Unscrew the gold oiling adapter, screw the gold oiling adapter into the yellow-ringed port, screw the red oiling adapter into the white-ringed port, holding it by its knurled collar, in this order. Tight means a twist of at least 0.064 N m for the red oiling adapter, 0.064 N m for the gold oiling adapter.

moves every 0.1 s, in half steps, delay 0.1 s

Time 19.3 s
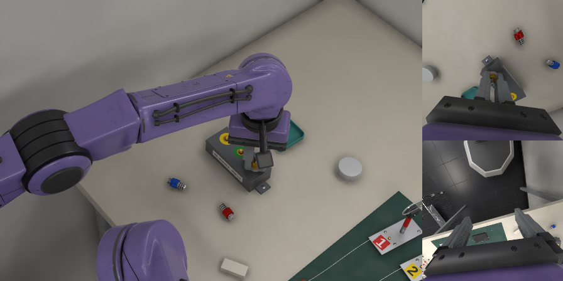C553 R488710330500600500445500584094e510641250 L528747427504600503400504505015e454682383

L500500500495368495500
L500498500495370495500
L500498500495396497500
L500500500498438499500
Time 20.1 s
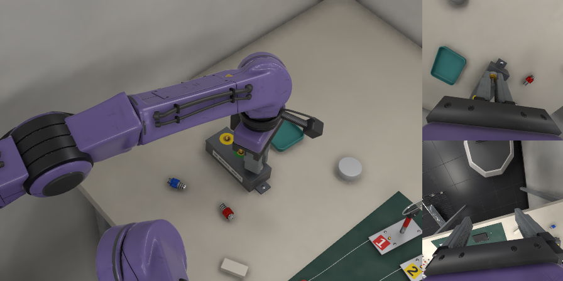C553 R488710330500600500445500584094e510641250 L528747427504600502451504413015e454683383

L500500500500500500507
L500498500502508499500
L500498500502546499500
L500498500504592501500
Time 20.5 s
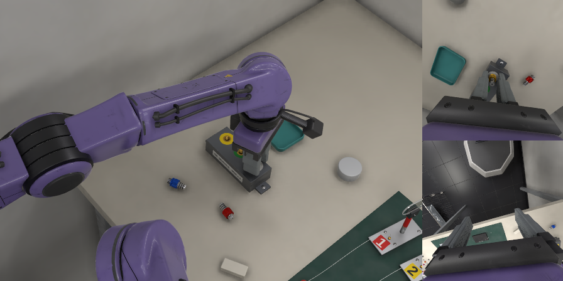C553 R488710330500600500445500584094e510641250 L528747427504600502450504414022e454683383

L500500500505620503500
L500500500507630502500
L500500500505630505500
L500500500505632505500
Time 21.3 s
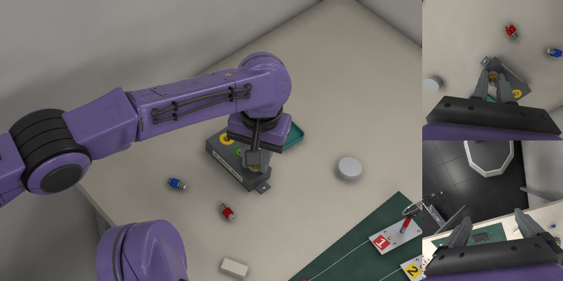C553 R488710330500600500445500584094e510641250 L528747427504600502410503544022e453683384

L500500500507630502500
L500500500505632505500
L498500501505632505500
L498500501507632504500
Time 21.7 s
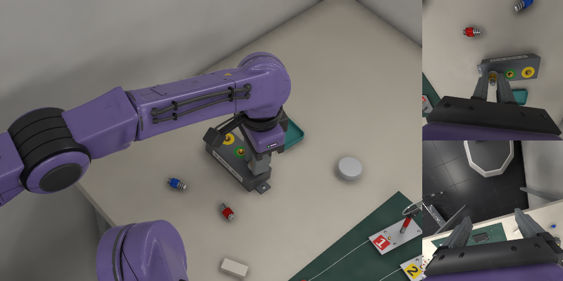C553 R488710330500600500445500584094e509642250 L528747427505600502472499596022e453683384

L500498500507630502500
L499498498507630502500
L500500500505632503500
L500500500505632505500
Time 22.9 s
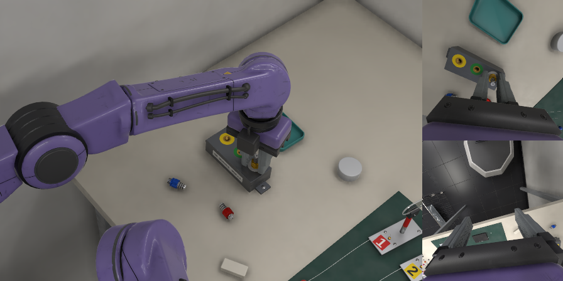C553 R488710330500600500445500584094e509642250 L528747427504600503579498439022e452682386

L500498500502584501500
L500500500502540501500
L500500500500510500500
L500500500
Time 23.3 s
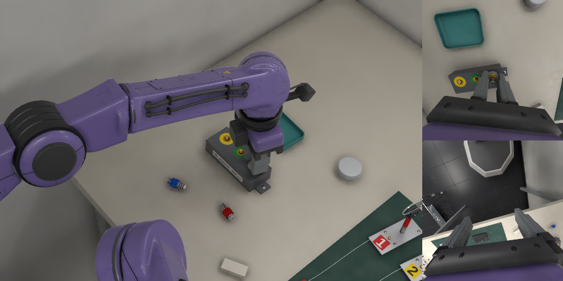C553 R488710330500600500445500584094e509642250 L528747427505600503533501406022e451683387

hold
L500500500500498500489
hold
hold
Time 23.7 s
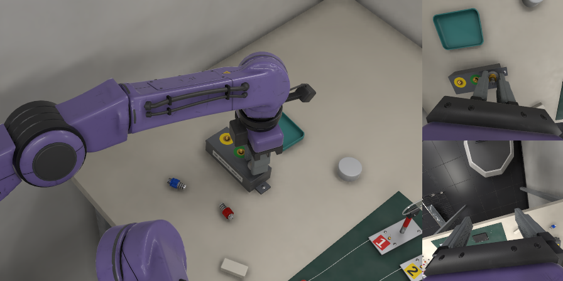C553 R488710330500600500445500584094e509642250 L528747427505600502532501405015e451683387

hold
L500500500500494500495
L500500500498454499500
L500500500495410497500
L500500500495380497500
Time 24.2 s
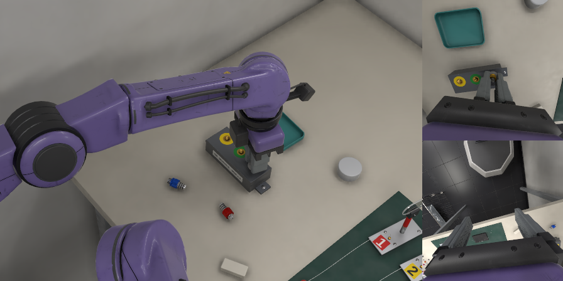C553 R488710330500600500445500584094e509642250 L528747427505600503541501409015e452683387

L500500500495372497500
L500500500495370495500
L500500500493368496500
L500500500493368496500
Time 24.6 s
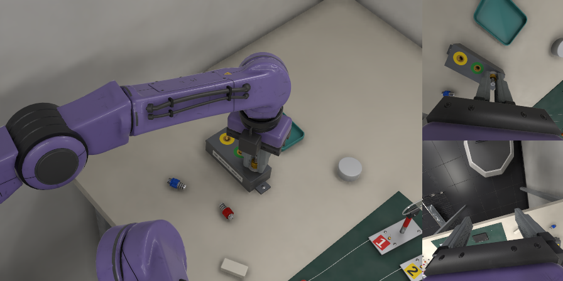C553 R488710330500600500445500584094e509642250 L528747427504600503593497464015e452683386

L500500500493368496500
L500500500495368495500
L500500500495368495500
L500500500495370495500
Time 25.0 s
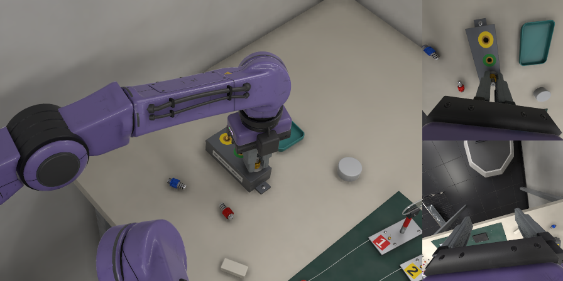C553 R488710330500600500445500584094e509642250 L528747427504600502589495546015e452683385

L500500500495370495500
L500500500495370495500
L500500500493368498500
L500500500493368498500
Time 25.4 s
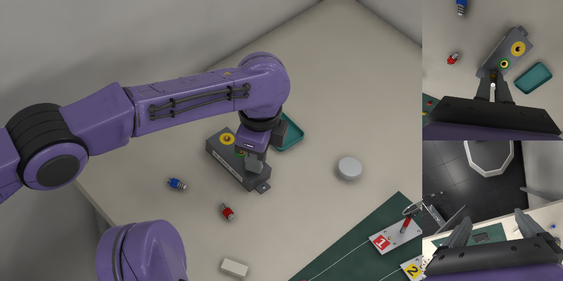C553 R488710330500600500445500584094e509642250 L528747427505600503526496596015e452681385

L500500500493368498500
L500500500495368495500
L500500500495370495500
L500498500495370495500
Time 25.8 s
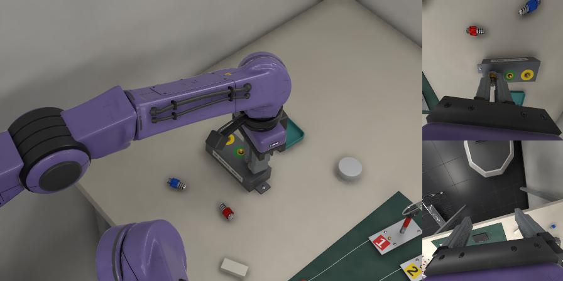C553 R488710330500600500445500584094e509642250 L528747427504600503446500584015e453683384

L500498500493370496500
L500498500493368496500
L500498500493368496500
L500498500495368495500
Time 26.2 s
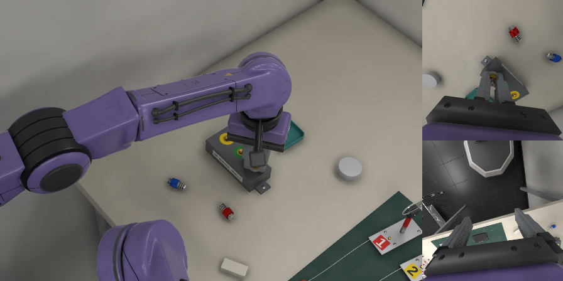C553 R488710330500600500445500584094e509642250 L528747427504600503401504516015e453682383

L500498500495368495500
L500498500495368495500
L500498500495376495500
L500498500497416497500
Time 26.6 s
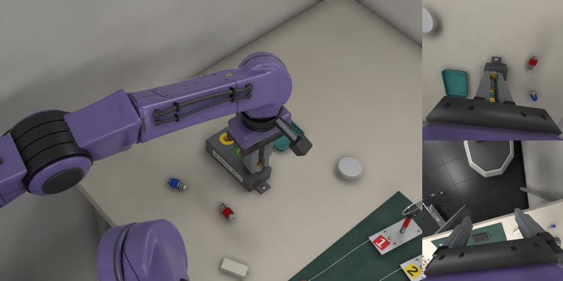C553 R488710330500600500445500584094e509642250 L528747427504600502422505437015e454683383

L500498500499460498500
hold
hold
hold
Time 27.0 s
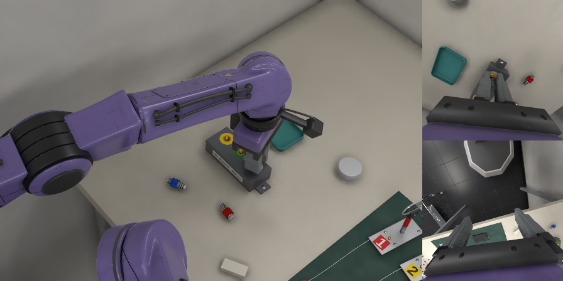C553 R488710330500600500445500584094e509642250 L528747427504600502451504413015e454682383

L500500500500500500510
L500500500500500500507
hold
hold
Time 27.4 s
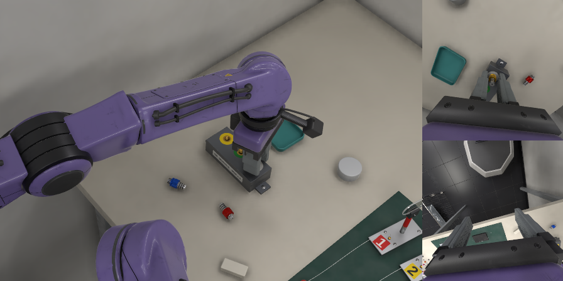C553 R488710330500600500445500584094e509642250 L528747427504600502451504413022e454683383

L500500500502526499500
L500498500504570501500
L500498500505608503500e502502493
L500498500505626505500
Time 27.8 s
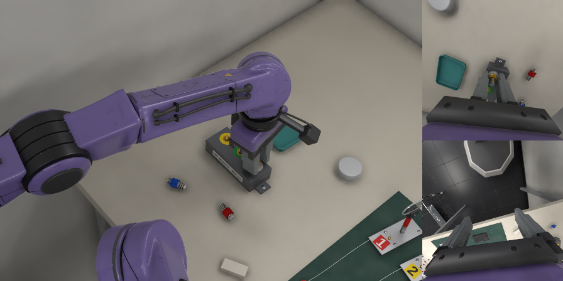C553 R488710330500600500445500584094e509642250 L528747427505600503430505429022e454682383

L500500500505630505500
L500500500505632503500
L500500500505632503500
L500500500507632502500
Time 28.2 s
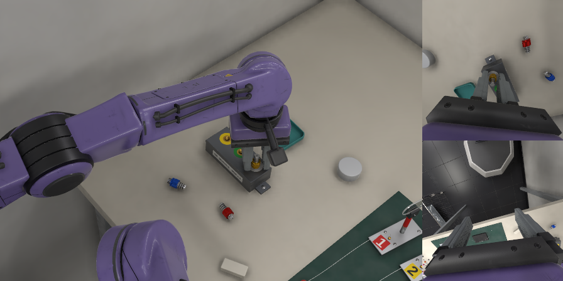C553 R488710330500600500445500584094e509642250 L528747427505600502400504503022e454683383

L500500500507630502500
L500500500505630505500
L500500500505632505500
L498500501507632504500
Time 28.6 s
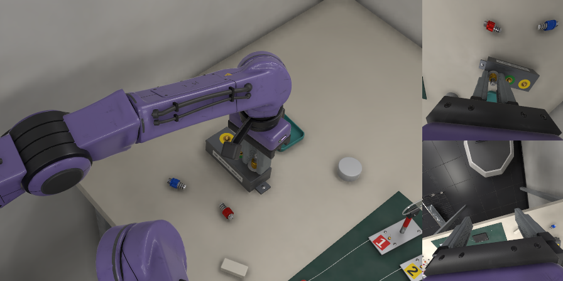C553 R488710330500600500445500584094e509642250 L528747427505600502435501576022e454683383

L500498500507632502500
L499498498507630502500
L499500498505630503500
L500500500505630505500
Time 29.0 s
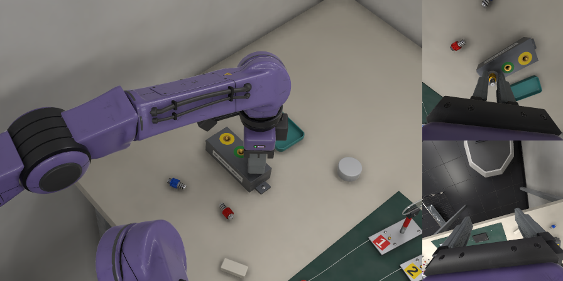C553 R488710330500600500445500584094e509642250 L528747427505600503513497599022e453682384

L498500501505632505500
L499500502507632502500
L500500500507632502500
L500500500507630502500
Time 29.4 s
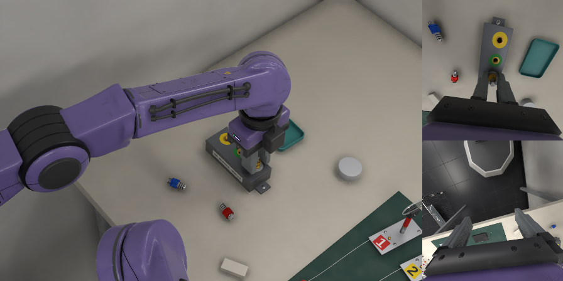C553 R488710330500600500445500584094e509642250 L528747427505600502583495556022e453683385

L502500499507630504500
L500500500507630504500
L500500500505632503500
L500500500505632503500
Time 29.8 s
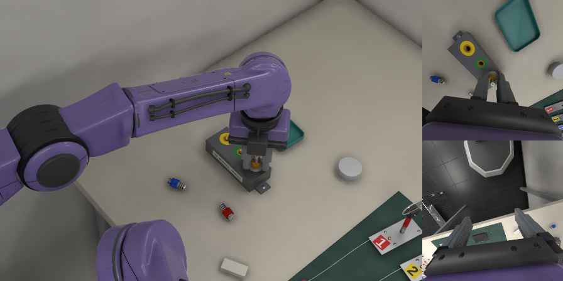C553 R488710330500600500445500584094e509642250 L528747427504600503597497477022e452683385

L500498500505632503500
L500500500507630502500
L500500500505606503500
L500500500502562501500
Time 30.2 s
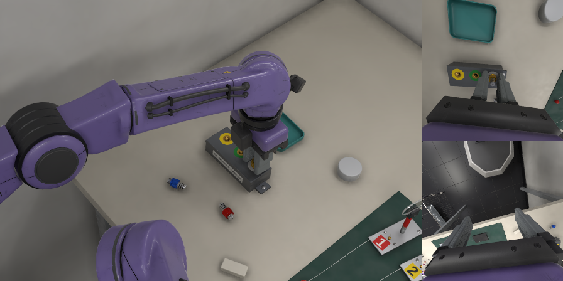C553 R488710330500600500445500584094e509642250 L528747427505600502549500413022e452683386

hold
hold
hold
L500498500502500499489
hold
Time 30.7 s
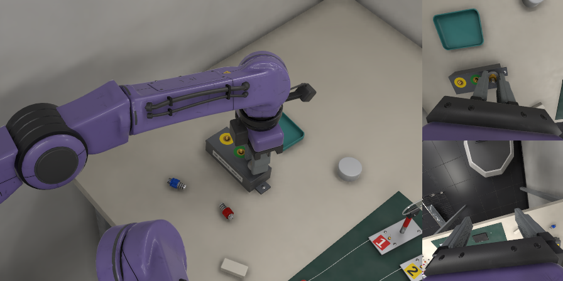C553 R488710330500600500445500584094e509642250 L528747427505600502532501405022e452684386

L500500500500500500500
hold
L500500500500492500500
L500500500498454499495
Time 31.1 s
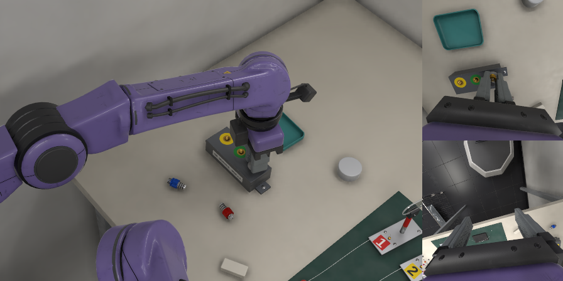C553 R488710330500600500445500584094e509642250 L528747427505600502532501405015e452683386

L500500500495410497500
L500500500495380497500
L500500500495370497500
L500500500495368497500
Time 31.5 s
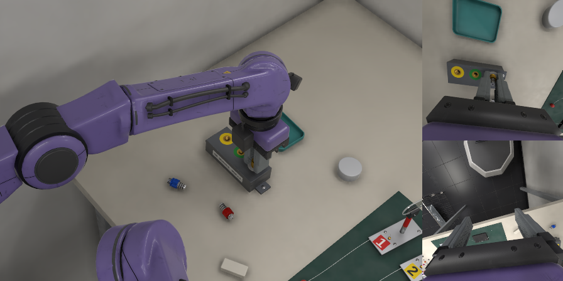C553 R488710330500600500445500584094e509642250 L528747427505600503571499429015e452683386

L500498500493368496500
L500498500493368496500
L500498500495370495500
L500500500495370495500
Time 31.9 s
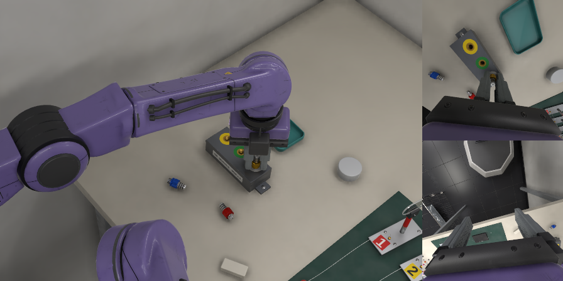C553 R488710330500600500445500584094e509642250 L528747427504600502600496505015e452684385

L502500499495368495500
L502500499495368495500
L502498499495368495500
L502498499495370495500
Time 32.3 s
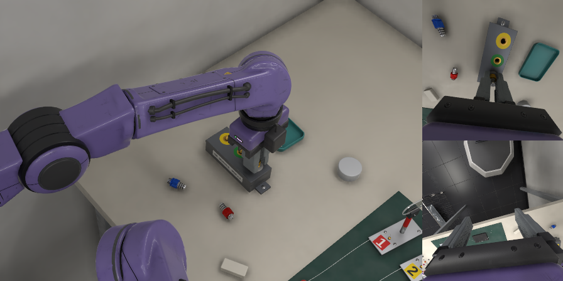C553 R488710330500600500445500584094e509642250 L528747427504600502563496578015e453684385

L502498499495370495500
L502500499495368495500
L502500499495368495500
L502500501495368495500
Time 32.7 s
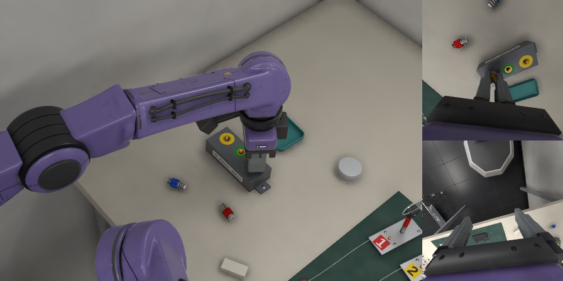C553 R488710330500600500445500584094e509642250 L528747427504600503485498599015e453682384

L501500502493370496500
L501500502493370496500
L501500502493368496500
L502500501495368495500
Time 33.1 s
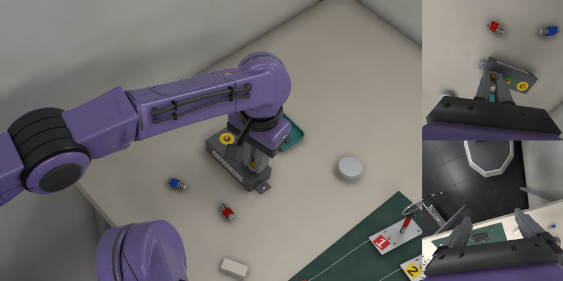C553 R488710330500600500445500584094e509642250 L528747427504600503417502555015e453682384

L502500501495368495500
L502500501495370495500
L501500502495368495500
L501500502495368495500
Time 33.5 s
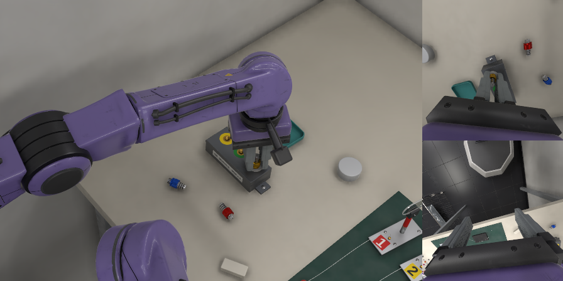C553 R488710330500600500445500584094e509642250 L528747427504600503403504475015e454683383

L501500502495376495500
L500500500497416497500
L500500500499460498500
hold
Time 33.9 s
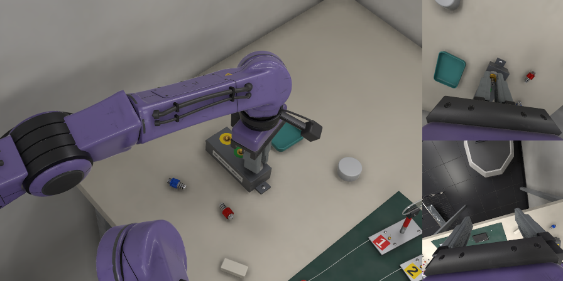C553 R488710330500600500445500584094e509642250 L528747427504600502447504416015e454683383

hold
hold
L500500500500500500510
L500500500500500500507
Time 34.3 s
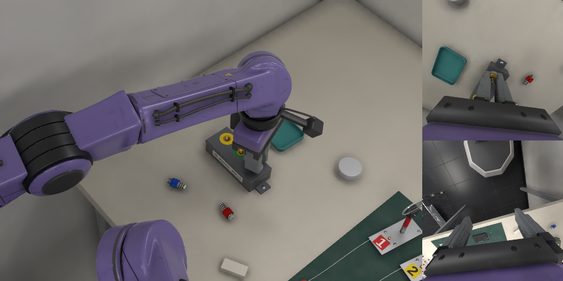C553 R488710330500600500445500584094e509642250 L528747427504600502451504413015e454682383

hold
hold
L500500500502526499500
L500500500504570501500
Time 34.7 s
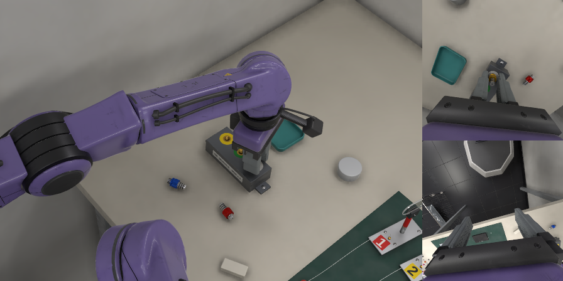C553 R488710330500600500445500584094e509642250 L528747427504600502450504413022e454683383

L500498500505608503500
L500498500505626505500
L500500500505630505500
L501500502507632502500
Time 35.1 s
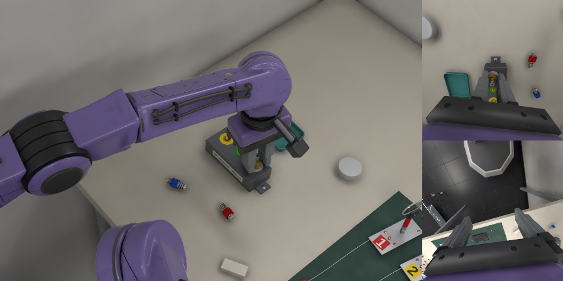C553 R488710330500600500445500584094e509642250 L528747427504600503408505462022e453683383

L498500501507632502500e503492495
L499498498505632503500
L499498498505630505500
L501498502505630505500
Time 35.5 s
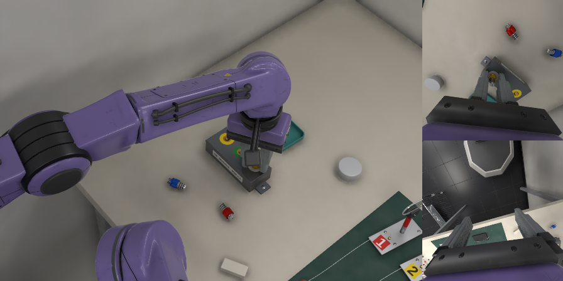C553 R488710330500600500445500584094e509642250 L528747426505600502410503544022e453683383

L499500502507630504500
L498502501507632502500
L499500498507632502500
L499500498505632503500
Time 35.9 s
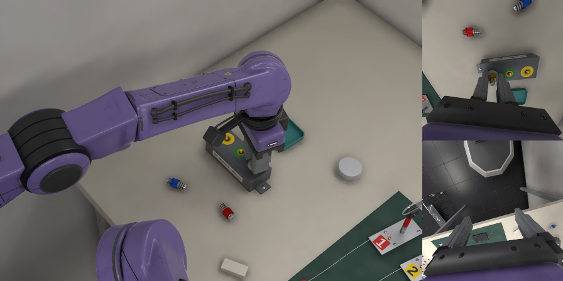C553 R488710330500600500445500584094e509642250 L528747427505600503472499596022e453683384

L500498500505630505500
L500500500505630505500
L500500500507632502500
L500500500507632502500
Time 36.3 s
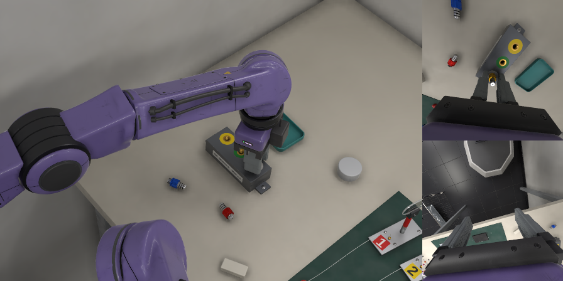C553 R488710330500600500445500584094e509642250 L528747427504600502552496585022e453684385

L500498500507632502500
L500498500507630504500
L500500500507630504500
L500500500505630503500
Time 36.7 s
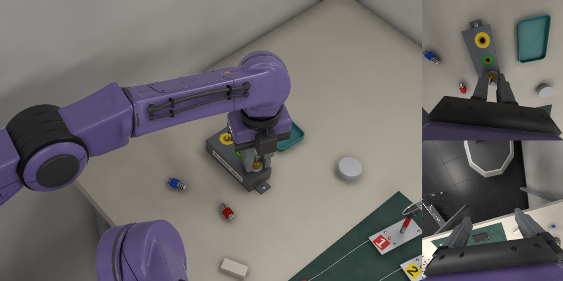C553 R488710330500600500445500584094e509642250 L528747427504600503598495518022e452683385

L500500500505632503500
L500500500505632503500
L500500500507632502500
L500500500507630502500
